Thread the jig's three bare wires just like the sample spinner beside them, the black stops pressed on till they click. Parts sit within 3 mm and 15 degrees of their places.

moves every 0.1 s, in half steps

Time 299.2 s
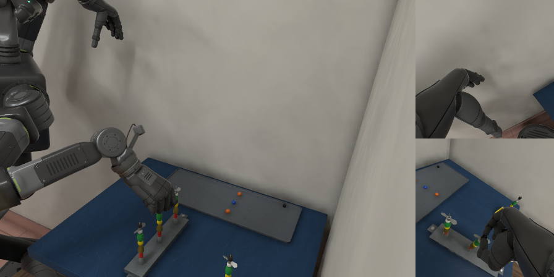C527 R479643422507598517593500463000t518535606i519556608m507543566r490541559l479540554e388608378 L427559521495599509455506411096t515512623i521394624m504394625r487393622l472396602e368524555

Rt500503499i500496498m500501499r500501499l500501499
Ri500496498
R499498502
hold
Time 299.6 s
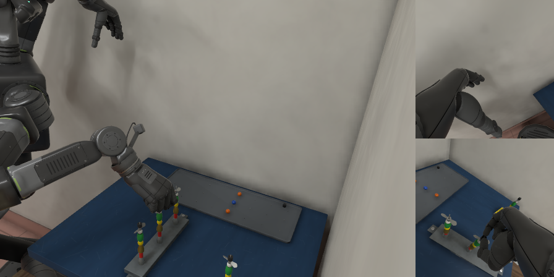C527 R479642422507598517593500463000t517535606i519556608m507544565r490542558l478541553e388608378 L427559521495599509455506411096t515512623i521394624m504394625r487393622l472396602e368524555

Rt500501500i500498499
R501500502t500499500i500499500
R501502502i500501500
Rt500498500i500502500
R501498504t500497500i500503500
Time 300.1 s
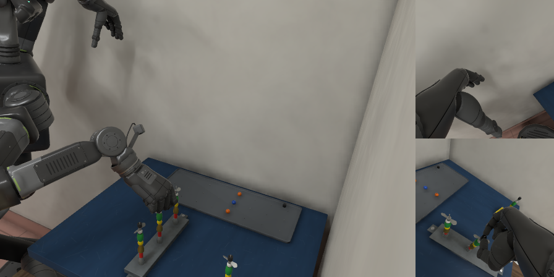C527 R479643422507598517593500463002t517534606i519557608m507544565r490542558l478541553e388608378 L427559521495599509455506411096t515512623i521394624m504394625r487393622l472396602e368524555

R501494504t500496501i500503500
R501486504t500492501i499509499m500499503r500500502l500499502
R501476504t500495501m500499505r500500504l500499504e506504500
R506464505t500497500i499506500m500500506e515502500
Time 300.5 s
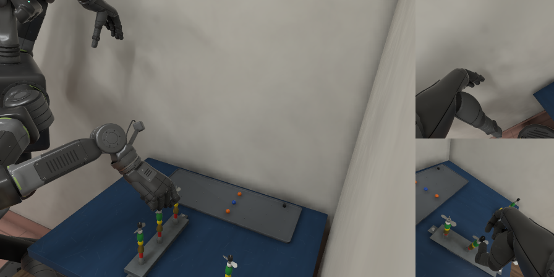C527 R479641422507598517593500463012t517527607i518565607m507543568r490542560l478540555e389608378 L427559521495599509455506411096t515512623i521394624m504394625r487393622l472396602e368524555

R515454510m500500505r500500503l500500503e529498498
R537462520502500499500m500500504r500500502e548490500
R564482533505502496500r500500502l500500502e572484504
R586502544507502496500r500500502e586478508
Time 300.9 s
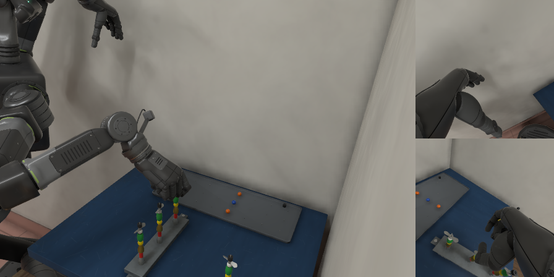C527 R485634425508598518593500463013t517527607i517567608m507543574r490542563l478540558e398607379 L427559521495599509455506411096t515512623i521394624m504394625r487393622l472396602e368524555

R598516550507502496500e591476513
R601522552507502496500r500499501l501499501e593476519
R601526552509504495500r500499501e591476525
R599530552508504493500e586476531
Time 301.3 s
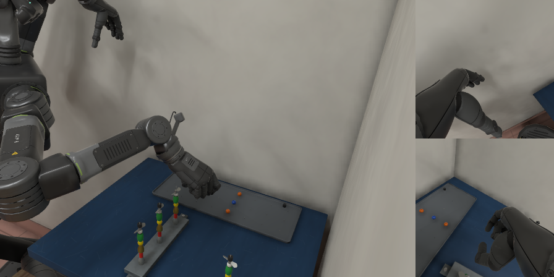C527 R507639436511596524592500461013t517527607i517567608m507543574r490541565l479539559e416602383 L428559521495599509455506411096t515512623i521394624m504394625r487393622l472396602e368524555

R596536551507504494500r500499501
R596542549507504494500
R595542547508504493500
R595544547508504493500e578484552
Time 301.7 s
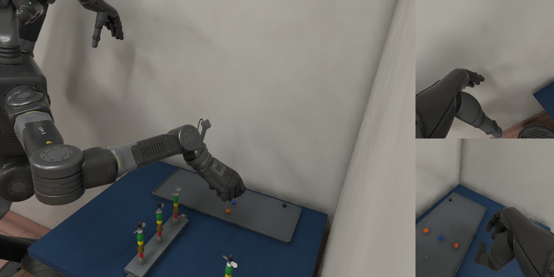C527 R526647445514595529591499459013t517527607i517567608m507543574r490540566l479539559e433598391 L428559521495599509455506411096t515512623i521394624m504394625r487393622l472396602e368524555

R593542548508502493500e579482556
R593544548507502494500
R595542547507504494500
R595544547507504494500
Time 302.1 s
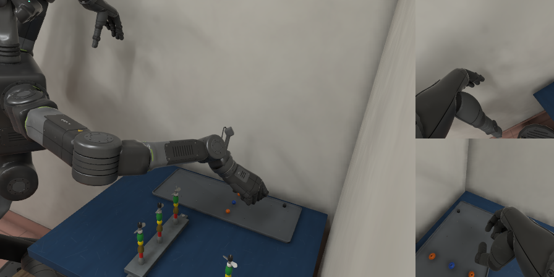C527 R545656455517593533590499457013t517527607i517567608m507543574r490540566l479539559e448595403 L428559521495599509455506411096t515512623i521394624m504394625r487393622l472396602e368524555

R595544547508504493500
R595544547508504493500
R593542548508504493500e563524607
R588538545507504494500
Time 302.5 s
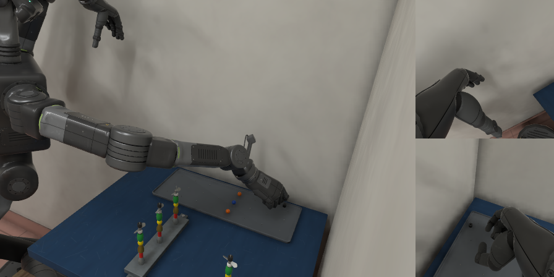C527 R563665464521590538589499455013t517527607i517567608m507543574r490540566l479539559e461599422 L428559521495599509455506411096t515512623i521394624m504394625r487393622l472396602e368524555

R580534539507502494500
R563532530
R541530519503502497500
R522522510
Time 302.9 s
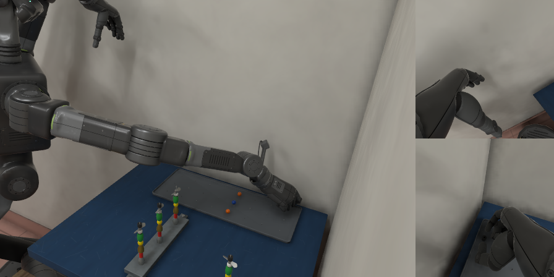C527 R575671470522588541589499455013t517527607i517567608m507543574r490540566l479539559e468607442 L428559522495599509455506411096t515512623i521394624m504394625r487393622l472396602e368524555

hold
hold
R498496499499502498500
hold
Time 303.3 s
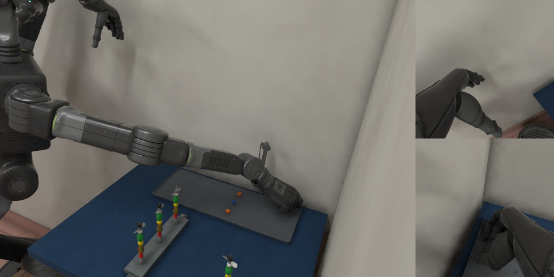C527 R576672470523588541589498454013t517527607i517567608m507543574r490540566l479539559e468610446 L428559521495599509455506411096t515512623i521394624m504394625r487393622l472396602e368524555

hold
R498502499499500498500t500502500i500498500
R499506496501500498500t500503499i500497499r500500499
R499514498t500502500i500498500r500501500
